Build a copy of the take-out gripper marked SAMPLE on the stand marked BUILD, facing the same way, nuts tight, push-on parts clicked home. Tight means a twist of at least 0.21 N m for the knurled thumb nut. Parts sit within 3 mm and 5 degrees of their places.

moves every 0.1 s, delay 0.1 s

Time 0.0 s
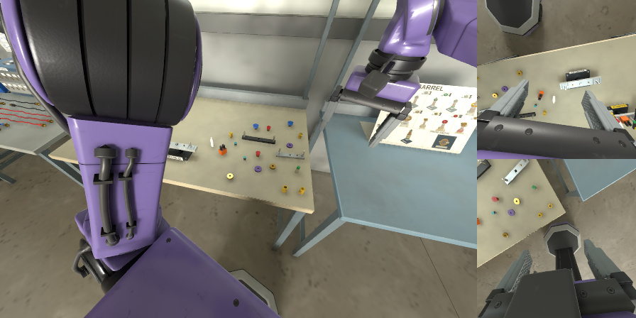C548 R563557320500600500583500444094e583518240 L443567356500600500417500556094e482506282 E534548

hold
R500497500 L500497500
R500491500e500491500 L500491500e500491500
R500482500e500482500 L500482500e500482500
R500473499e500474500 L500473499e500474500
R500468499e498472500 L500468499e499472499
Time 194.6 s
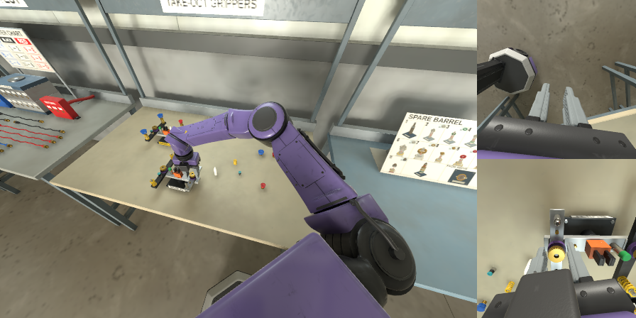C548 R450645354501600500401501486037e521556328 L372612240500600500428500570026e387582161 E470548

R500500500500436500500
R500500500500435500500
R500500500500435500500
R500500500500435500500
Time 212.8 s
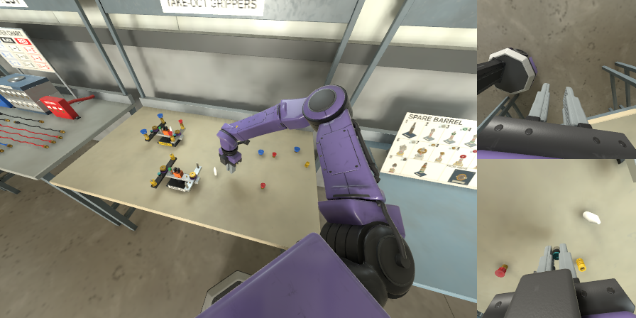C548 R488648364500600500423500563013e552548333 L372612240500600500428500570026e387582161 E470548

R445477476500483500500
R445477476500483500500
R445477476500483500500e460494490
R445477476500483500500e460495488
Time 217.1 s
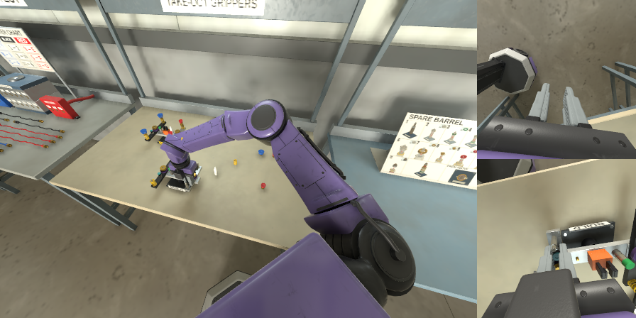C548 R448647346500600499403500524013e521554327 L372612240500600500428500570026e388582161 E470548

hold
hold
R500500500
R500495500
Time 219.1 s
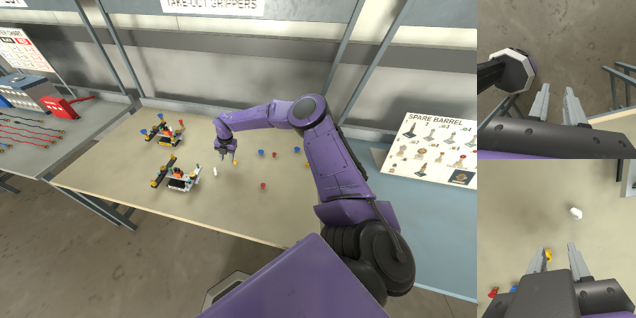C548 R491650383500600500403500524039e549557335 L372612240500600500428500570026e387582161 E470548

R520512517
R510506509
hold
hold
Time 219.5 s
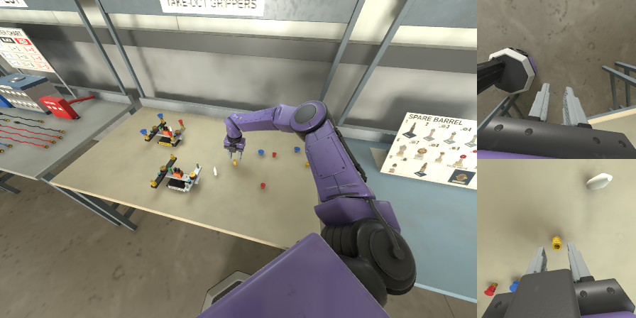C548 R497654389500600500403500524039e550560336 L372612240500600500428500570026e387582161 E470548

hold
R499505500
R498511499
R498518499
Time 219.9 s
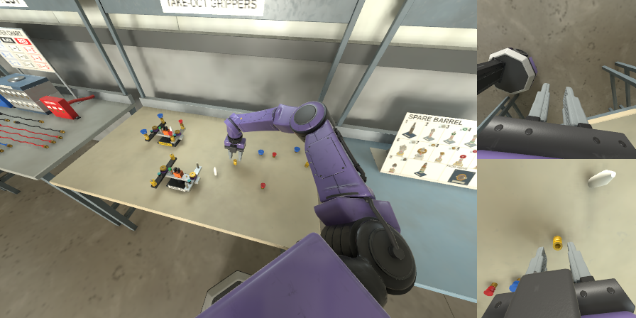C548 R497656389500600500403500524039e550561336 L372612240500600500428500570026e387582161 E470548

R498522499
R499520500
R499515500
R500507500
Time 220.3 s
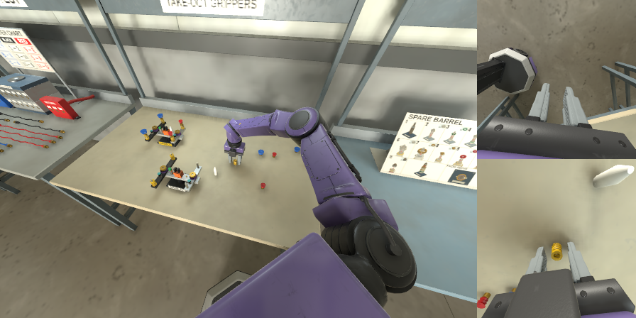C548 R497662389500600500403500524039e548566337 L372612240500600500428500570026e387582161 E470548

hold
hold
R500500500500500500461
hold
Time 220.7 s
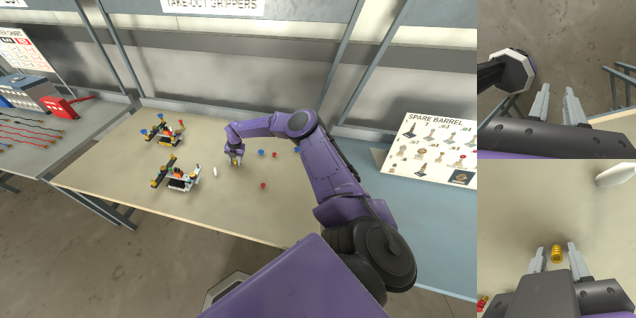C548 R497663389500600500403500524031e548566337 L372612240500600500428500570026e387582161 E470548

hold
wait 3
R500494500
R498487499
R492475496
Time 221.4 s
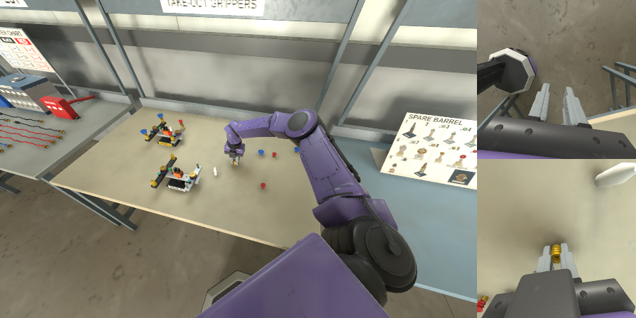C548 R497662388500600500403500524017e548565336 L372612240500600500428500570026e387582161 E470548

R483466492
R471462487
R460465482
R454468478
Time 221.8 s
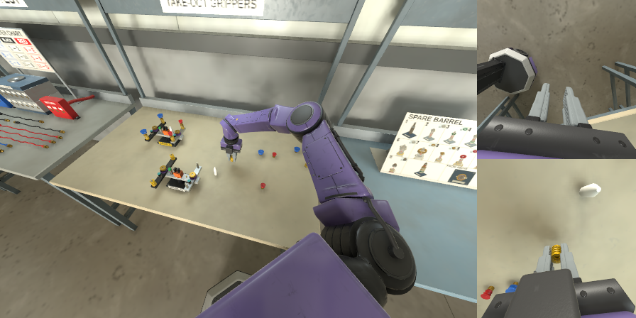C548 R490651386500600500403500524017e545558335 L372612240500600500428500570026e387582161 E470548

R451470477
R450470477
R451471477
R451470477
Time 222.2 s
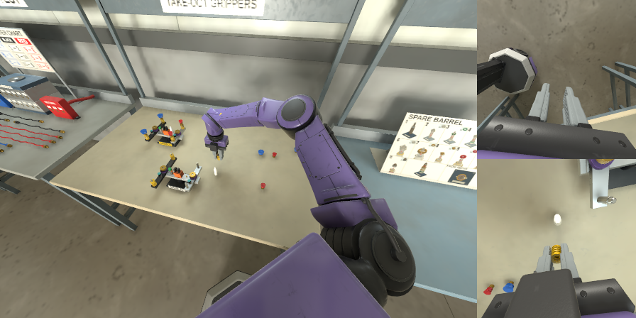C548 R473640378501600500403500524017e536554333 L372612240500600500428500570026e387582161 E470548

R452471478
R457480480
R465490483
R479503490
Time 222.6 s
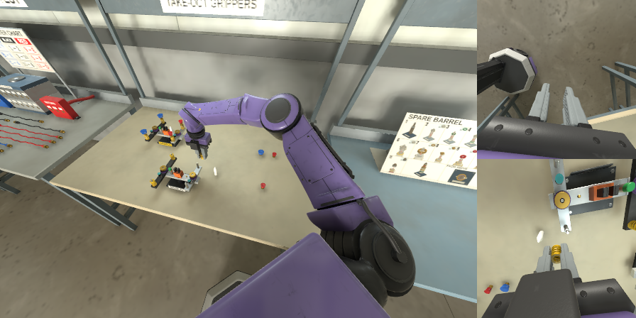C548 R457631370501600500403501524017e525553329 L372612240500600500428500570026e387582162 E470548

R490509496
R498509499
R500505500
hold
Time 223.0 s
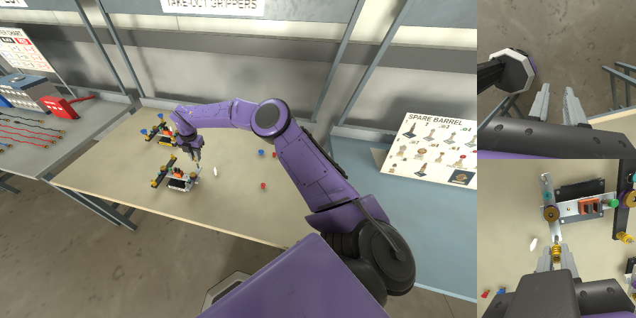C548 R453634368500600500403500524017e523555328 L372612240500600500428500570026e387582161 E470548

hold
hold
R500504500
R500508500
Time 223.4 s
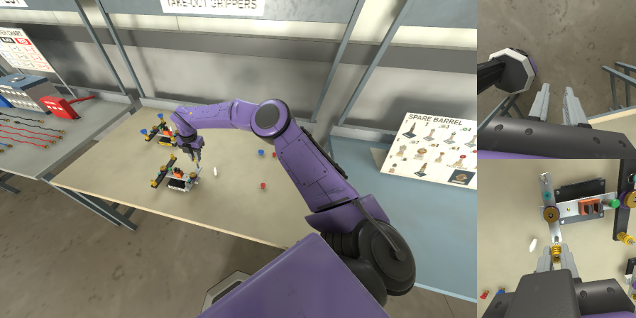C548 R453634368500600500403500524017e523555328 L372612240500600500428500570026e387582161 E470548

R500512500e496504499
R500513500
R500512500
R501510500
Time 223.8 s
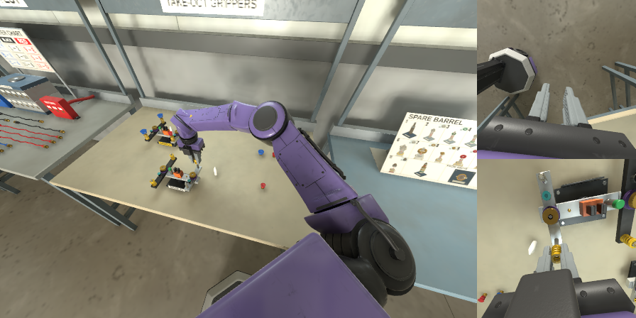C548 R453638368500600500403500524017e522556328 L372612240500600500428500570026e387582161 E470548

R501506500
hold
R500501500
hold
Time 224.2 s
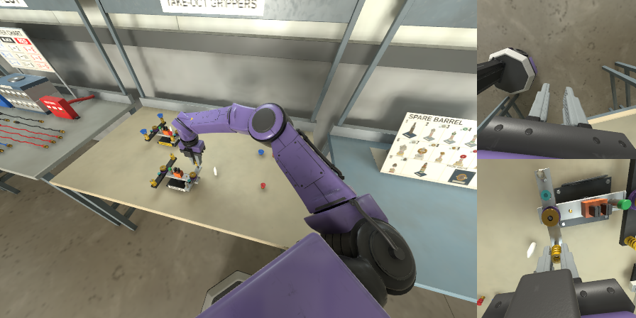C548 R453640368500600500403500524017e522557328 L372612240500600500428500570026e387582161 E470548

hold
R500504500
R500509500
R500514500
R500515500
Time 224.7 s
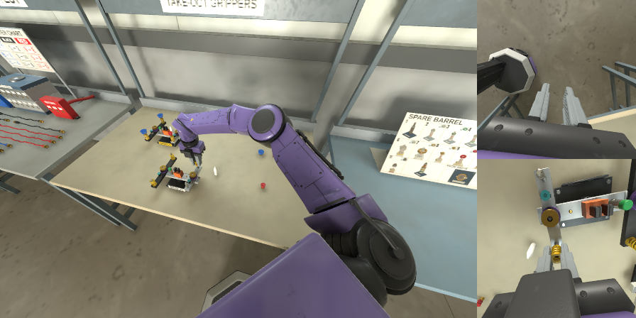C548 R453642368500600500403500524017e521559328 L372612240500600500428500570026e387582162 E470548

R500513500
R500510500
hold
hold
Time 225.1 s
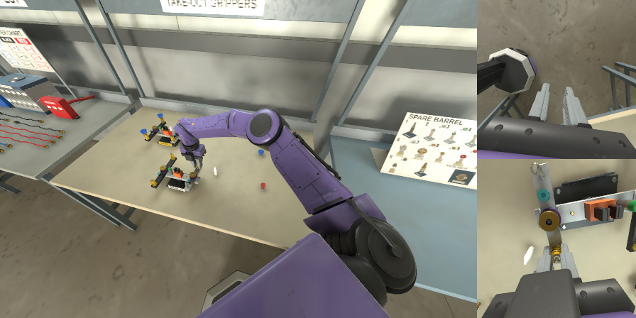C548 R453646368500600500403500524017e521561328 L372612240500600500428500570026e387582161 E470548

hold
hold
R501501500500500500513
hold
hold
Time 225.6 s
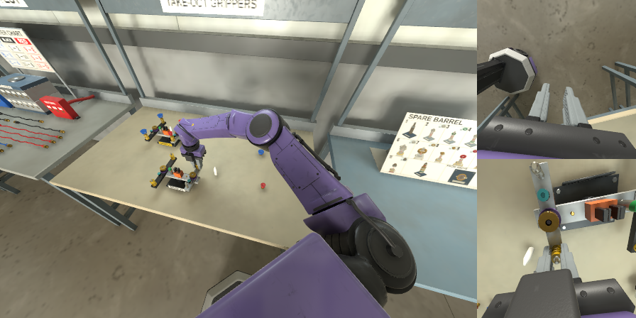C548 R453647368500600500403500524030e521561329 L372612240500600500428500570026e387582161 E470548

R500500500
R500499500
R500493500
R500483500
R502467500
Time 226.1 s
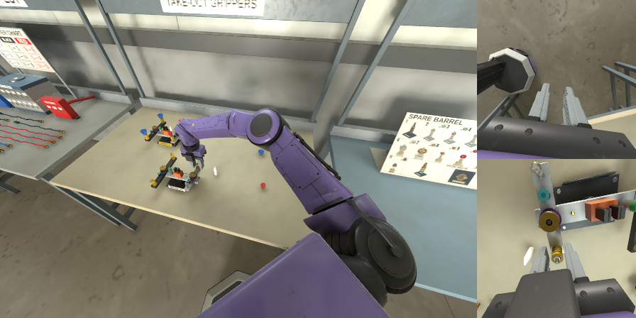C548 R453645368500600500403500525030e521560328 L372612240500600500428500570026e387582161 E470548

R507455501500500500509
R525459502
R544473505
R560490507
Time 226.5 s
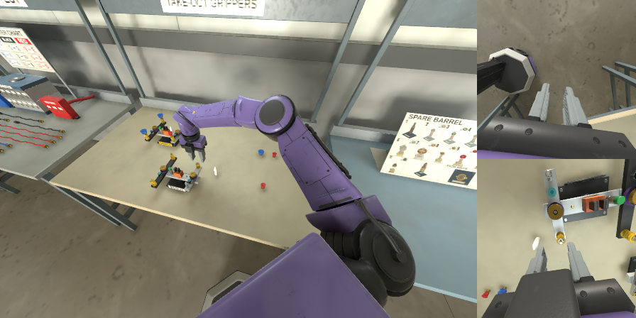C548 R460631369500600501403500524039e530550330 L372612240500600500428500570026e388582162 E470548

R567502508
R569508507
R569510507e554491502
R568510507
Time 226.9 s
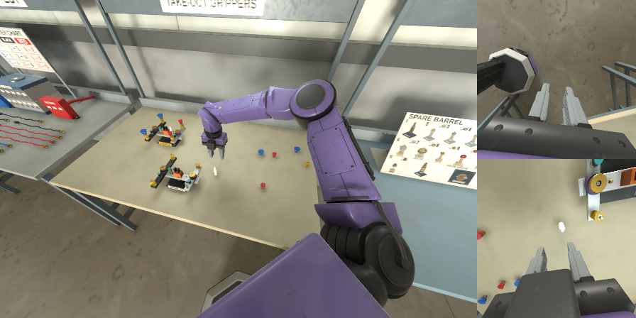C548 R483633372500600501403500524039e550545332 L372612240500600500428500570026e387582161 E470548

R568511508
R569511508
R569511507
R569510507
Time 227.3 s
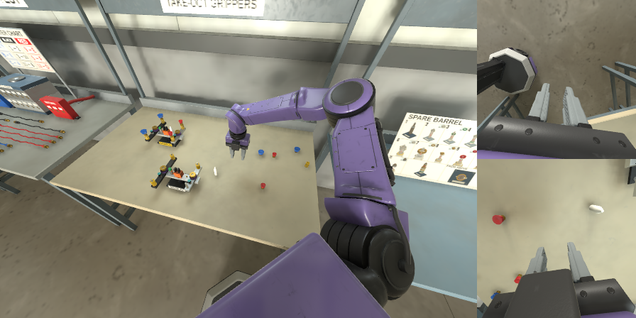C548 R507636375500600500403500524039e568545330 L372612240500600500428500570026e387582161 E470548

R568510507
R568510508
R569511508
R569511508
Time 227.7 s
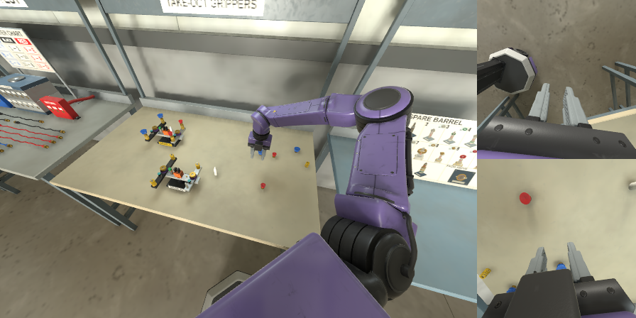C548 R530640378500600500403499524039e585548325 L372612240500600500428500570026e387582161 E470548

R569511508
R569511507e534512480
R569511507e531513480
R569510508e529516480
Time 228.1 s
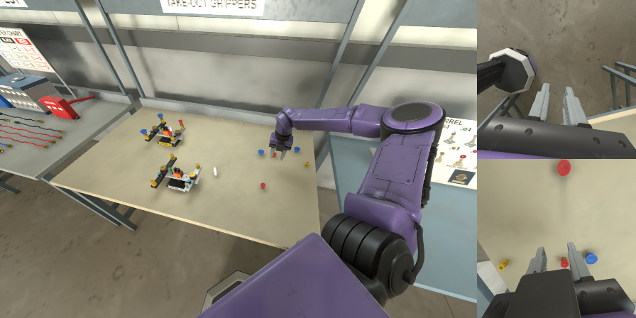C548 R554643380499600500403499524039e598552318 L372612240500600500428500570026e387582161 E470548

R569510508
R569510508
R569511508
R565514507e511510490
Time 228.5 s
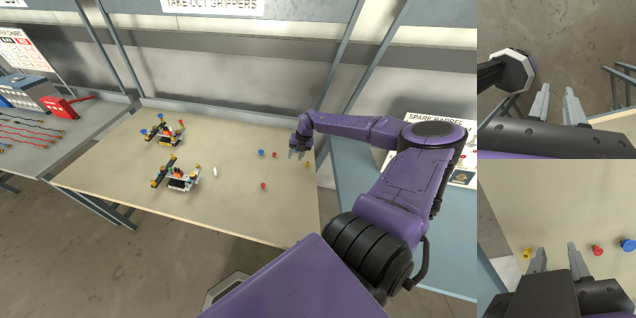C548 R577646383499600500403499524039e607560311 L372612240500600500428500570026e387582161 E470548

R558516506e505506496
R542518504e500504502
R524518503e500509502
R509513501e500508502
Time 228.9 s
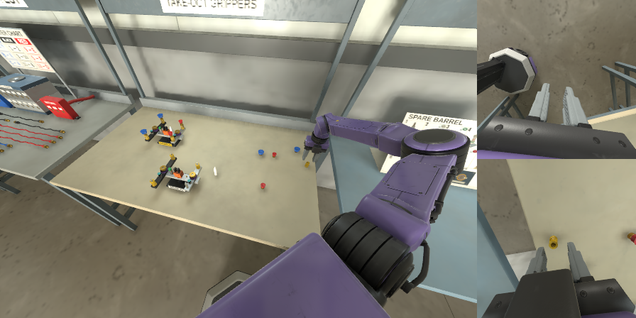C548 R593652385500600500403500524039e608562310 L372612240500600500428500570026e387582161 E470548

Re500504501
R501501500
hold
hold
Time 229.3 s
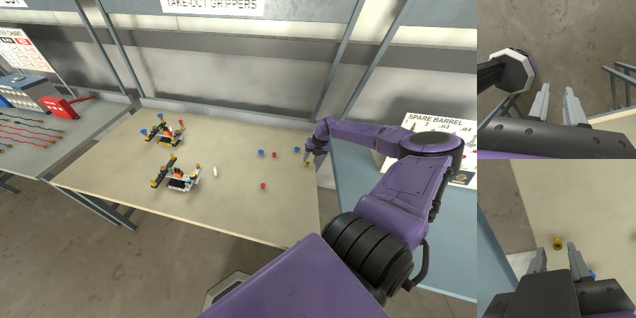C548 R594654385500600500403500524039e609563311 L372612240500600500428500570026e387582161 E470548

R499505500
R498511500
R498518499
R498522500
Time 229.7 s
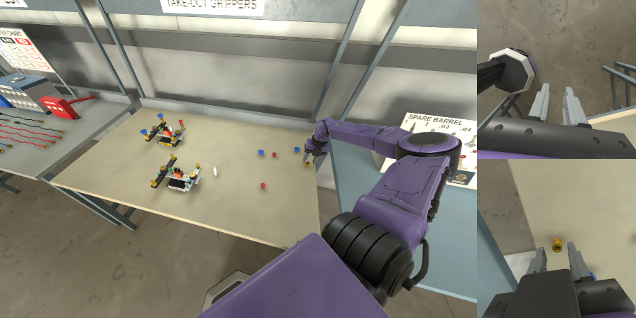C548 R593657385500600500403500525039e608565311 L372612240500600500428500570026e387582161 E470548

R499520500
R500515500
R500507500500500500500
hold
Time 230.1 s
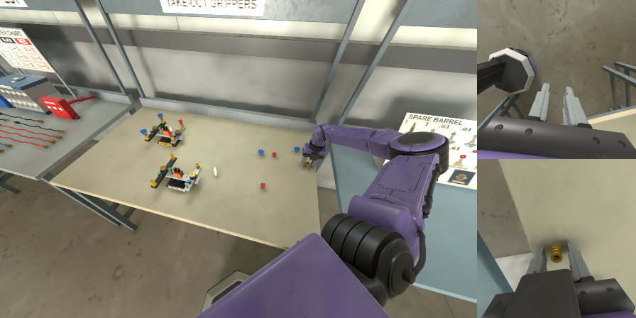C548 R593663385500600500403500524039e606566313 L372612240500600500428500570026e387582161 E470548

hold
R500500500500500500461
hold
hold
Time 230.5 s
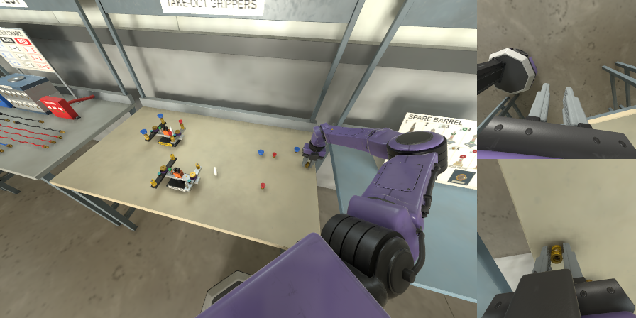C548 R593663385500600500403500524018e606566314 L372612240500600500428500570026e387582161 E470548

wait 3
R499493500
R496485499
R485476495
R471471491
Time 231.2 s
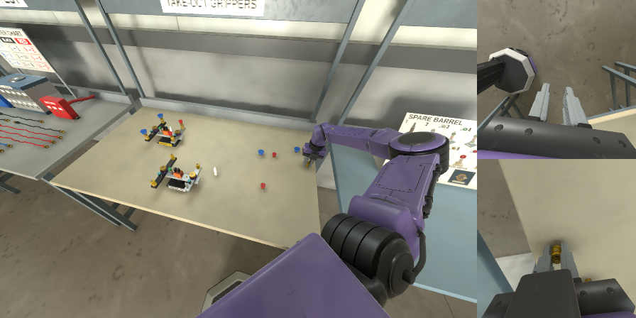C548 R592660385500600500403500525017e608565312 L372612240500600500428500570026e387582161 E470548

R455474486
R445481483
R439487481
R437488481
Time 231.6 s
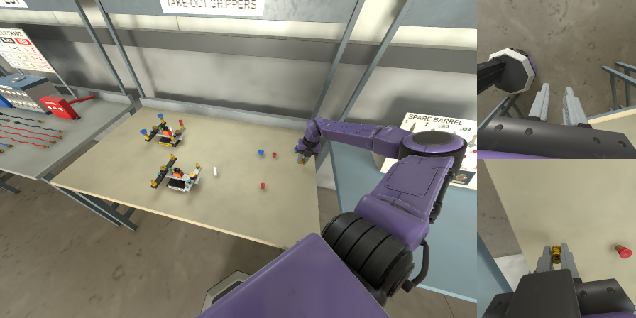C548 R577652380501600500403501525017e608561311 L372612240500600500428500570026e387582162 E470548

R437489481
R437489481
R436489481
R436488481
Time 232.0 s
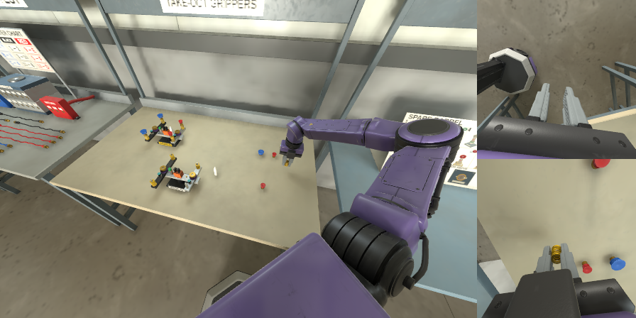C548 R555648373501600500403501525017e601555316 L372612240500600500428500570026e387582161 E470548

R435488481
R436489481
R436489481
R436489481
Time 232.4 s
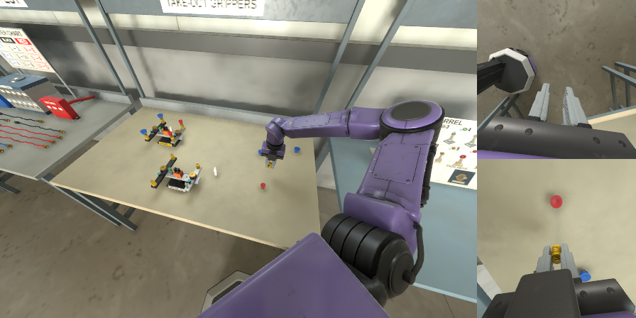C548 R533644367501600500403501525017e590549323 L372612240500600500428500570026e387582161 E470548

R435489481
R435489481e455487515
R435489481e453488513
R435488481e452490510
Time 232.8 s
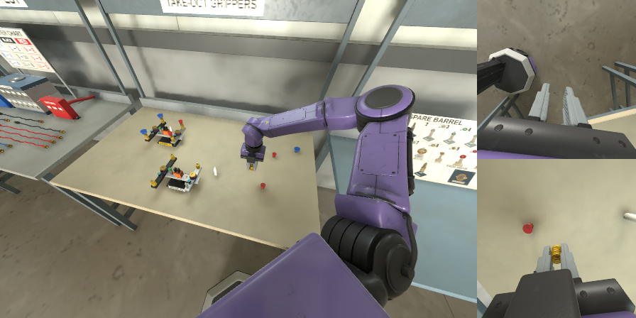C548 R511640360501600500403501525017e574544328 L372612240500600500428500570026e387582161 E470548

R435488481e451492508
R436489481
R435489481
R435489481
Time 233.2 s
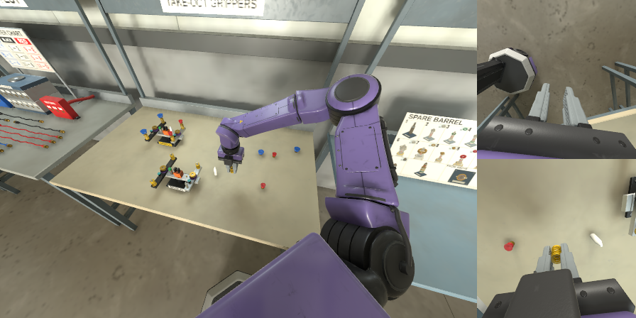C548 R490636354501600500403501524017e557542330 L372612240500600500428500570026e387582161 E470548

R435488481
R435488481
R435489481
R437490481
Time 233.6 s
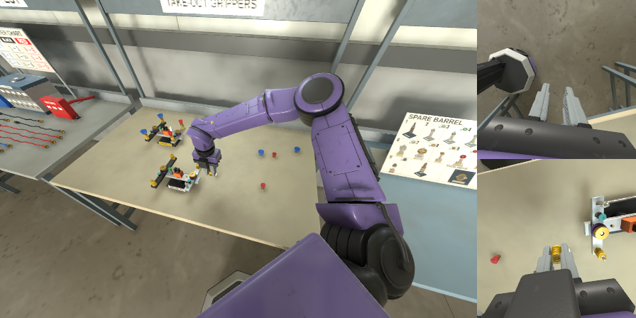C548 R467632347501600500403501525017e539542329 L372612240500600500428500570026e387582161 E470548

R442494483
R451500485
R468509490
R485514496
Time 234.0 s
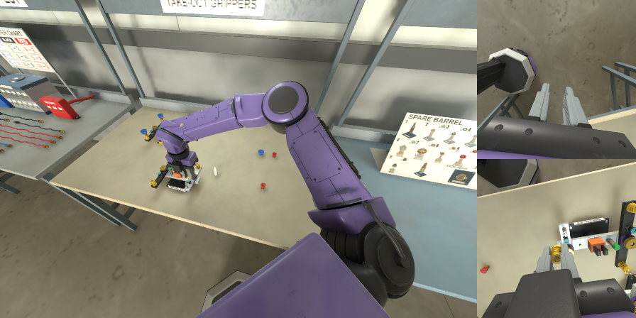C548 R449631341501600500403501524017e524546326 L372612240500600500428500570026e388582162 E470548

R496512500
hold
hold
hold
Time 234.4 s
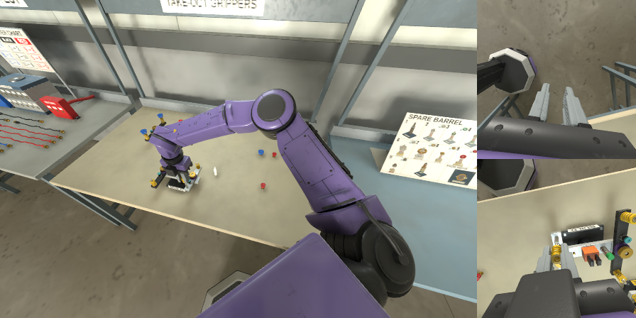C548 R446634341501600500403501524017e522548326 L372612240500600500428500570026e387582161 E470548

hold
R499504499
R499508499
R500512499
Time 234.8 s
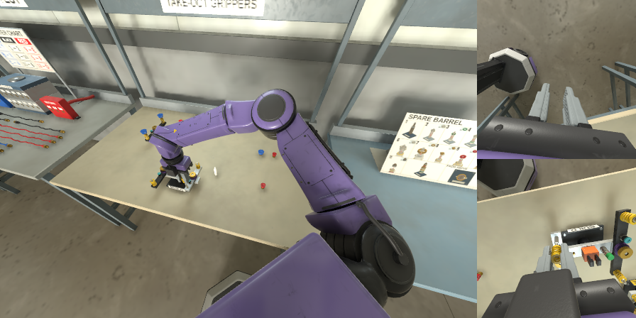C548 R446635340501600500403501524017e522549326 L372612240500600500428500570026e387582161 E470548

R500512499
R500512499
R500510500
hold
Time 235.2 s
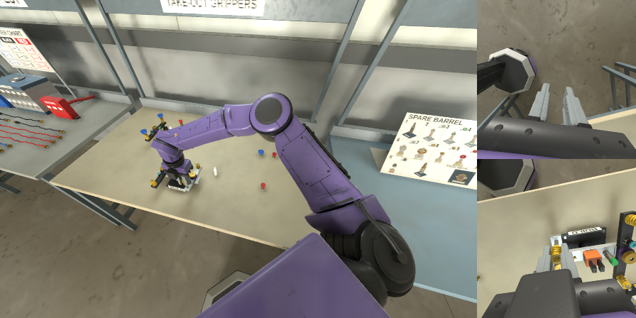C548 R446639340501600500403501524017e521551326 L372612240500600500428500570026e387582161 E470548

hold
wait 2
R500503499
hold
R501502498
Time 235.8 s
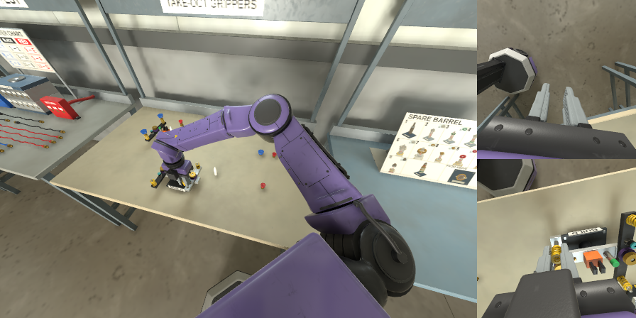C548 R446639340500600500403500525017e521551326 L372612240500600500428500570026e387582162 E470548

R502502499
R502502500
R502502501
R502502502
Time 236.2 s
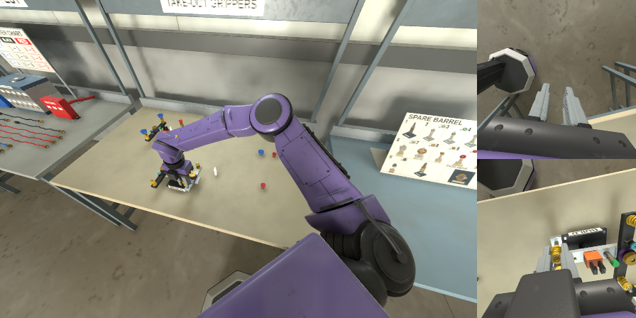C548 R446639340500600500403500524017e522551327 L372612240500600500428500570026e387582162 E470548

R501502503
R500502503
R498502502
R498500499
